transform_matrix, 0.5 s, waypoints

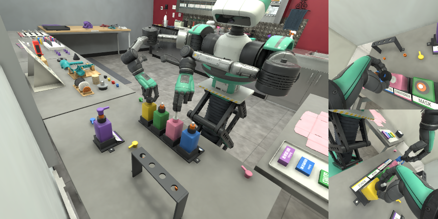R 432 -177 160, -3 -2 -100, -34 94 -1, 28, tips 15 24 124, 24 68 126, 7 68 125, -10 43 56, -22 42 51. L 434 16 209, 0 1 -100, -79 -62 -1, 28, tips 15 -25 124, 24 -69 125, 7 -67 125, -10 -42 56, -22 -42 51. Base. Camera 901 392 561, -61 -59 -53, -73 68 8
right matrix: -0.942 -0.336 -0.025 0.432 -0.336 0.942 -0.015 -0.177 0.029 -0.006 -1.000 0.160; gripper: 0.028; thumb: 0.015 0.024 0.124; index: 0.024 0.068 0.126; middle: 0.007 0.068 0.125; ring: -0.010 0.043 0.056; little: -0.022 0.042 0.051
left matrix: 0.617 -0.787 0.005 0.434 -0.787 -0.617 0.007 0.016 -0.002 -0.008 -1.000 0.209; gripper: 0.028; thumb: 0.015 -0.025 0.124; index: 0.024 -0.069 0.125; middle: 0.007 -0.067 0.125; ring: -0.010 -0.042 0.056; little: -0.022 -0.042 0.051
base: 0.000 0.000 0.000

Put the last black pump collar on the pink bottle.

right matrix: -0.942 -0.336 -0.025 0.432 -0.335 0.942 -0.017 -0.176 0.029 -0.008 -1.000 0.159; gripper: 0.013; thumb: 0.017 0.041 0.120; index: 0.022 0.057 0.123; middle: 0.006 0.061 0.123; ring: -0.010 0.044 0.056; little: -0.021 0.041 0.052
left matrix: 0.632 -0.775 0.001 0.433 -0.775 -0.632 0.003 0.014 -0.002 -0.003 -1.000 0.207; gripper: 0.013; thumb: 0.017 -0.044 0.119; index: 0.023 -0.059 0.123; middle: 0.006 -0.058 0.122; ring: -0.011 -0.042 0.057
